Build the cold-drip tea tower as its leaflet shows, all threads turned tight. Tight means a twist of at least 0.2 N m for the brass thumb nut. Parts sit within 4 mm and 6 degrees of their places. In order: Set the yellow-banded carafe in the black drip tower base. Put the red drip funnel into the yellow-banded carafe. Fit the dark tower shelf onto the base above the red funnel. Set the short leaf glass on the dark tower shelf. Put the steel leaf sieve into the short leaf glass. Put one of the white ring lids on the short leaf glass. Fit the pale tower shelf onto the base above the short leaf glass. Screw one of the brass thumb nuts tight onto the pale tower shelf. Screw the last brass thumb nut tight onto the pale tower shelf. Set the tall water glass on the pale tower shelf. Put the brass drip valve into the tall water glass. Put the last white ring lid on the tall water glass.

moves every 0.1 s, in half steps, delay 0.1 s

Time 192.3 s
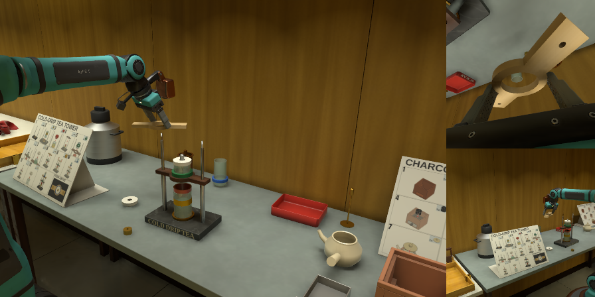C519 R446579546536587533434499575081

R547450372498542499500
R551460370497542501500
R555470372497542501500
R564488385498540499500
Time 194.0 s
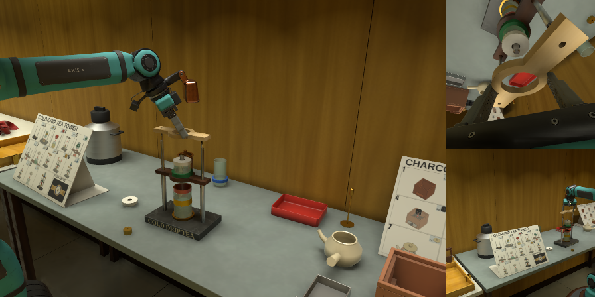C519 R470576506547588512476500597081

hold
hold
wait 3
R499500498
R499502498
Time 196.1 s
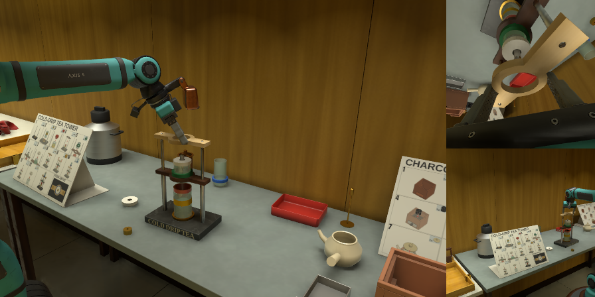C519 R469581506547588512476500597081

R499510498
hold
hold
R500500498
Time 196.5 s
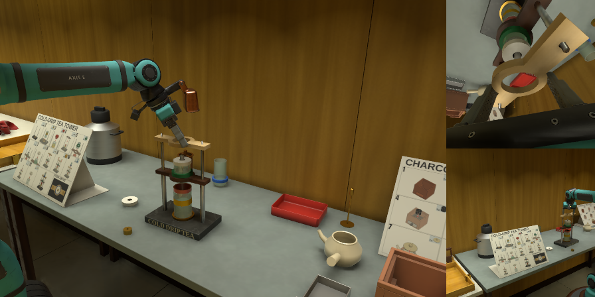C519 R469583506547588512476500597081

hold
hold
R500500498500500500517
hold
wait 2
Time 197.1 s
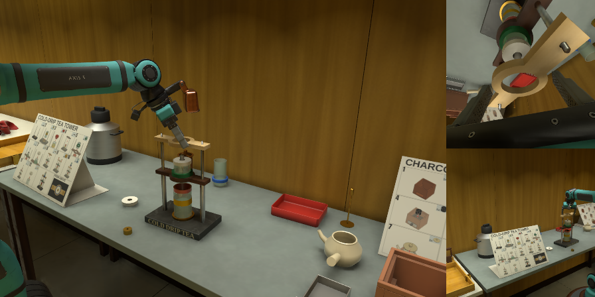C519 R470583506547588511476500597098

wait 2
R471478493
R442460484
R411454470499500504500
R394468462497500512460
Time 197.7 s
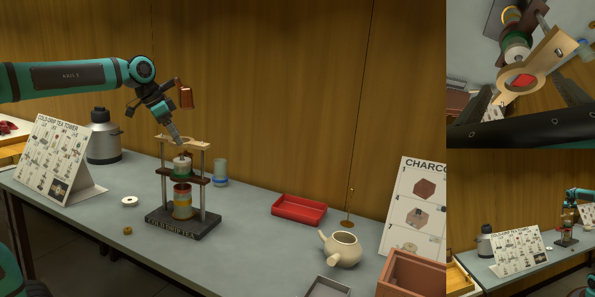C519 R464579504547588511476500597098

R388506452494498523460
R391546449492498531460
R401580449492496533478
R413600453492496531500
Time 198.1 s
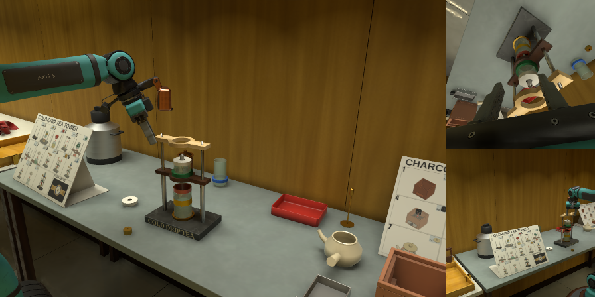C519 R448580498538592509476500597056

R426612458493494527500
R435620464493496527500
R441624474493498527500
R445626480492500527500
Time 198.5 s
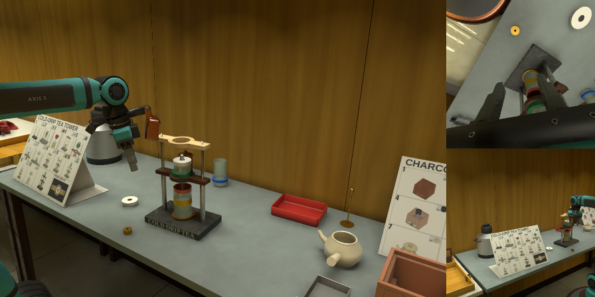C519 R433601490520598506473500596052

R455628489493502525500
R466630495493504523500
R480628498495506519500
R492620500496504514500
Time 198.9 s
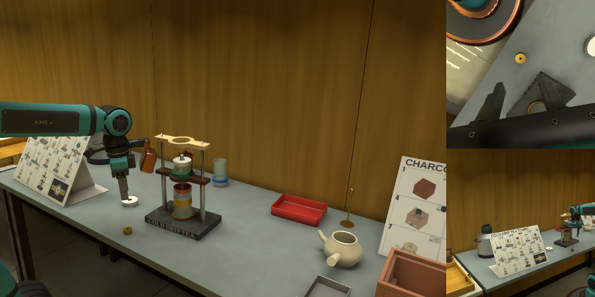C519 R425624488505600501474500597052

R500598500498502508500
R504574501
R502542500
hold
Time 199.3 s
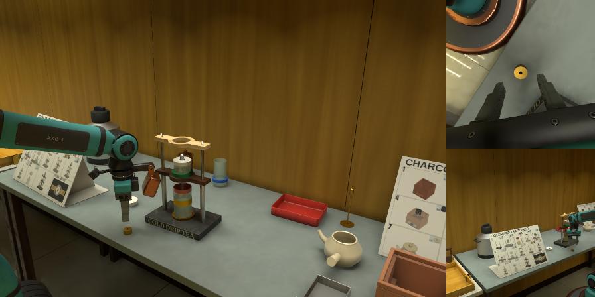C519 R425640488500600500475500597052

hold
hold
R500520498
R502542499
R502556499
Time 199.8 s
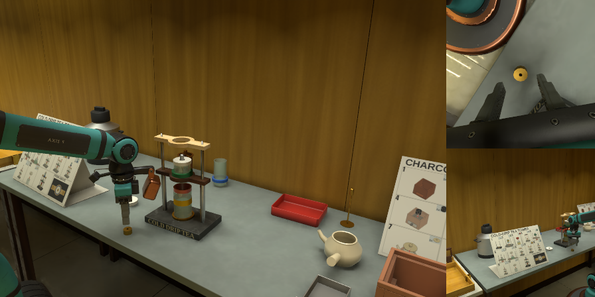C519 R425642488500600500475500597052

R500556500
R500542500
R498530500
hold
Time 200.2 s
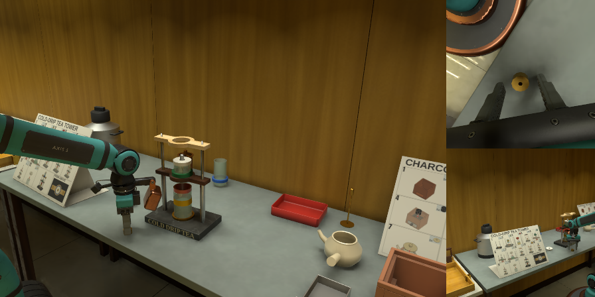C519 R425652488500600500475500597052

R499506498
hold
R500500498502500500460
R500498498502500500460
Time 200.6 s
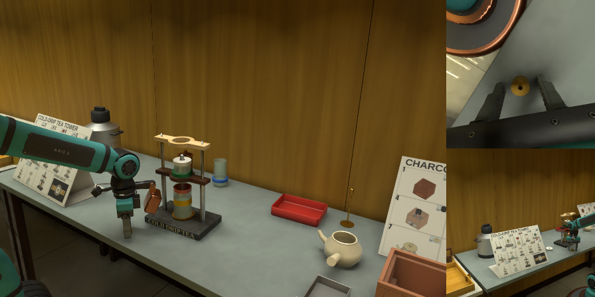C519 R425654488500600500475500597052

R500498500500500500460
R498498500500500500490
R500498500500500500490
R500498498500500500490
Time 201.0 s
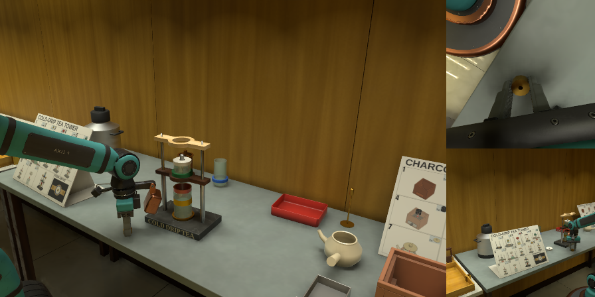C519 R425654489500600500475500597026

hold
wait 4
R490464498
R481428493
R475390492
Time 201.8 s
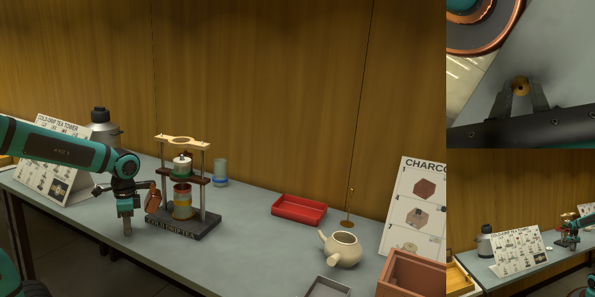C519 R425653488500600500475500597026

R474374489500498500500
R482364489500492502500
R493362488500484502500
R506360491499476502500
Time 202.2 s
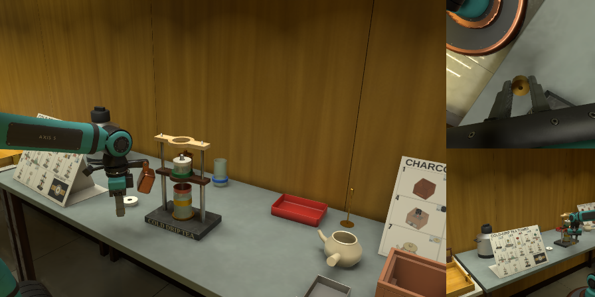C519 R421633487501600500474500597026

R517362499500468500500
R527364509500462500500
R533366520500456500500
R542370528500454500500
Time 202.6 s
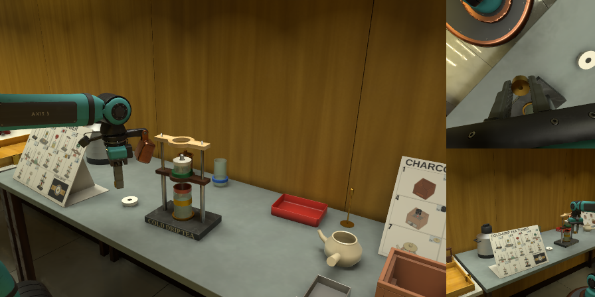C519 R423609487500600501458500591026

R549374536500454500500
R554380545500456500500
R559384552499458502500
R566390559499458502500
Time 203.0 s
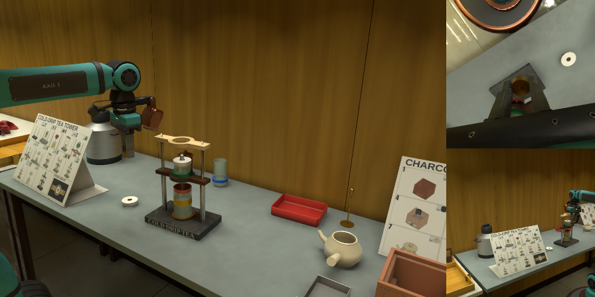C519 R431587492500600501435500576026

R570400565500460500500
R571422576500464500500
R571448582500470500500
R559478576500480500500
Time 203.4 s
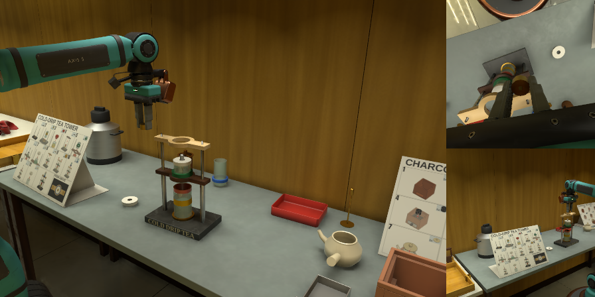C519 R441571502500600500420500560026

R545498561
R525504536502496499500
hold
hold
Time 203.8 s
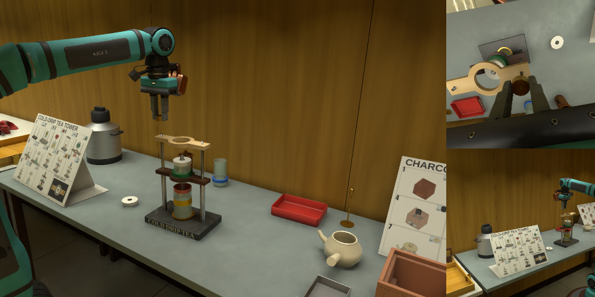C519 R451568515500600500414500551026

hold
R498524501
R498546501
R497556499
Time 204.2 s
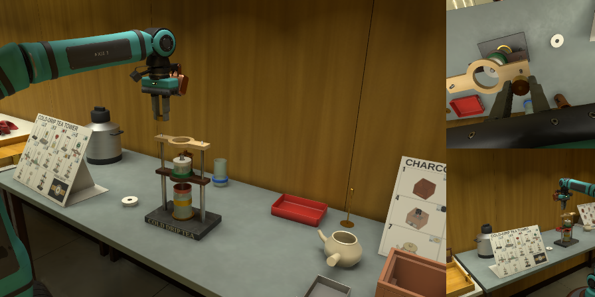C519 R451569515500600501414500551026

R496546498
R496528498
hold
hold
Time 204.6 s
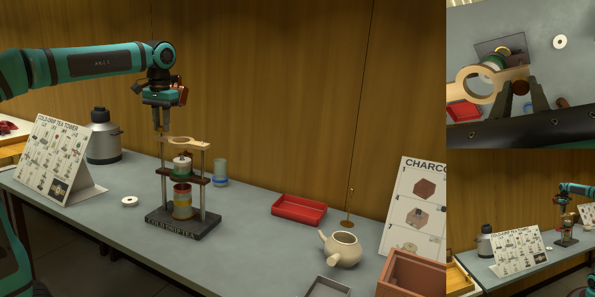C519 R451577515500600500414500551026

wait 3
R499498498
R499500498
R499502498
R499502498
hold
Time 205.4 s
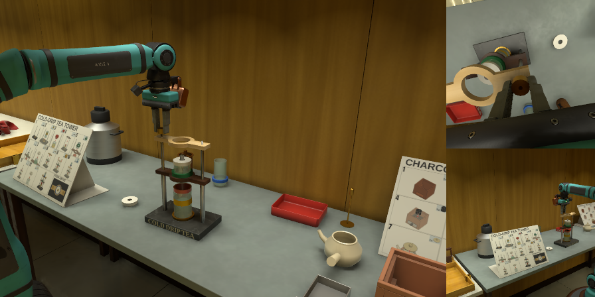C519 R451578515500600500414500551026

hold
R497500499
R497502499
R499506498
R499506498
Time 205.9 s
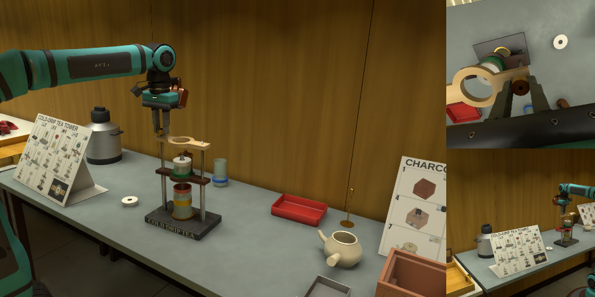C519 R451579515500600500414500551026

R499506498
hold
hold
hold
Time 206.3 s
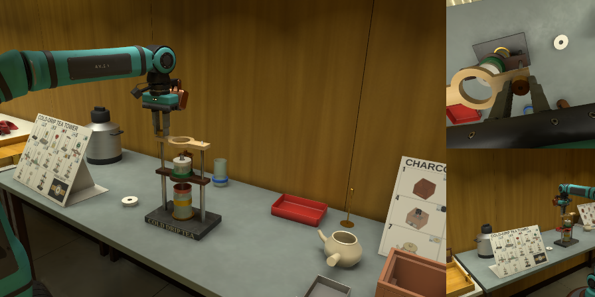C519 R451580515500600500414500551026

R499500498500544500500
R499500498500586500500
R499500498500618500500
R499500499500628500500
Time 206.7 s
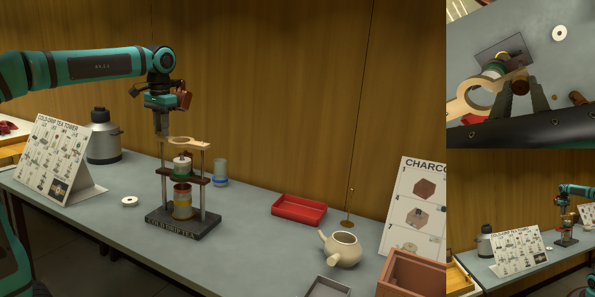C519 R451580515500600500433500574026

R498500499500630500500
R498500499500630500500
R498500500500630500500
R498500500500632500500
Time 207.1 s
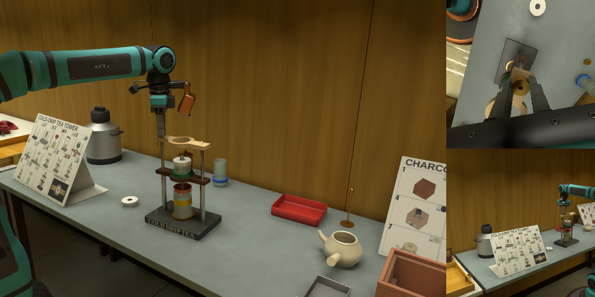C519 R451580515500600500504500600026

R500500500500632500500
R499500498501630502500
R499500498501630502500
R499500499501630501500
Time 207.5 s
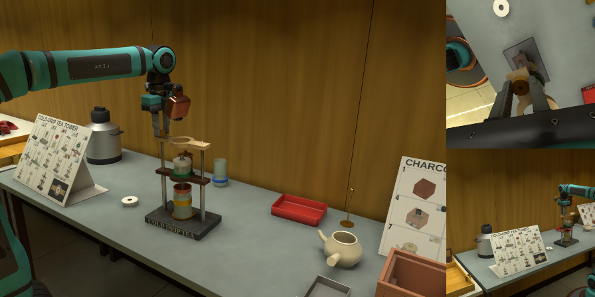C519 R451580515500600500574500567026

R498500499502630501500
R498500499502630501500
R498500500502630500500
R498500500502624500500
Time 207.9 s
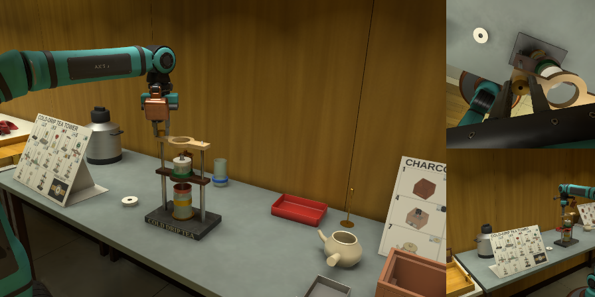C519 R451580515500600500600500495026

R500500500502588500500
hold
hold
hold
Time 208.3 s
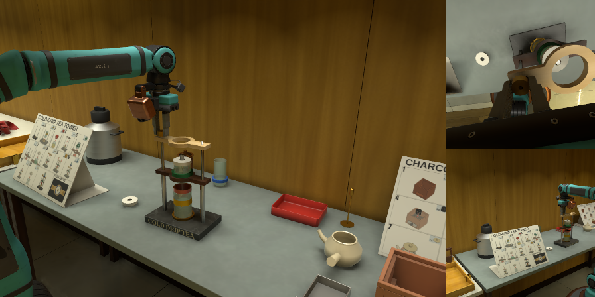C519 R451580515500600500586500450026

hold
R499498498500500500500
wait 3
R499498498500500500510
hold
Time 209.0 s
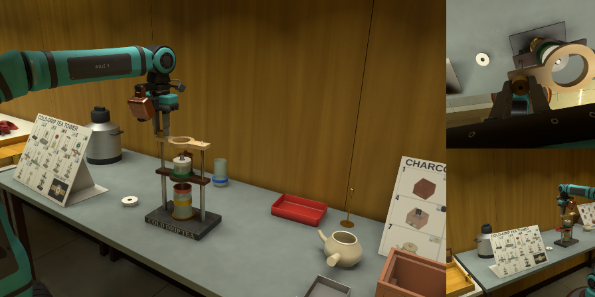C519 R451580515500600500586500449026

hold
hold
R499498498502496499500
R499498498502462499500
R497500499502418499500
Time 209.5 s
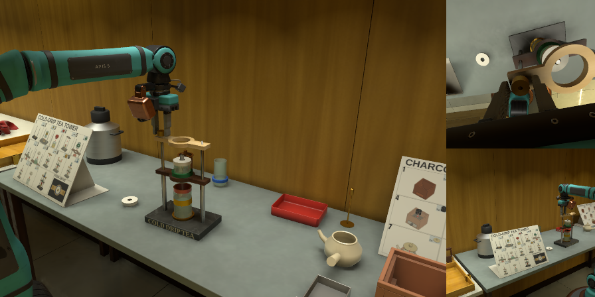C519 R451580515500600500586500449036

R497500499500384500500
R498500501500368500500
R500498500500364500500
R498498498500364500500
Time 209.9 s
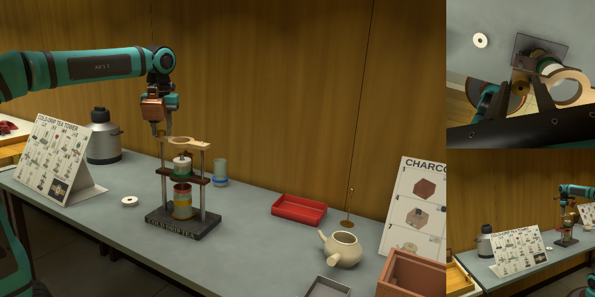C519 R451581515500600500600500505036

R499498498501364498500
R496498498501364498500
R498498499501362498500
R499498498500362500500
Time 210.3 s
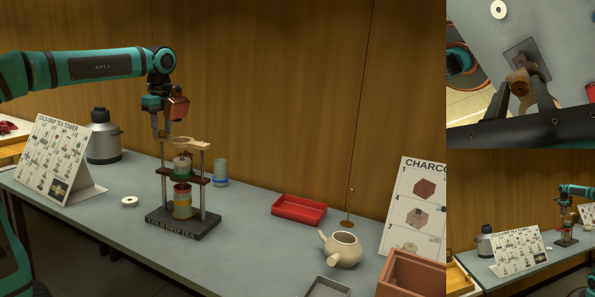C519 R451581515500600500564500577036

R499498498499364498500
R499496498499364498500
R498496498502364500500
R498498498502364500500
